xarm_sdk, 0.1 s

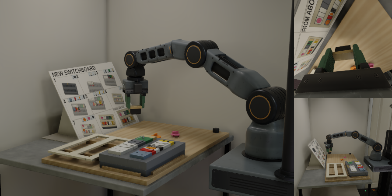R 658 -151 112, 1 0 -100, -69 -73 -1, 48. Base. Camera -374 1537 504, 49 -85 -18, -86 -50 1
arm.set_servo_cartesian([657.9, -150.6, 111.7, -179.7, -0.3, -43.3])
arm.set_gripper_position(432)
base.move(0.0, 0.0, 0.0)

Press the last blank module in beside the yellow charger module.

arm.set_servo_cartesian([625.6, -123.1, 125.6, -179.5, 0.1, -48.3])
arm.set_gripper_position(342)
base.move(0.1, 0.0, 0.0)
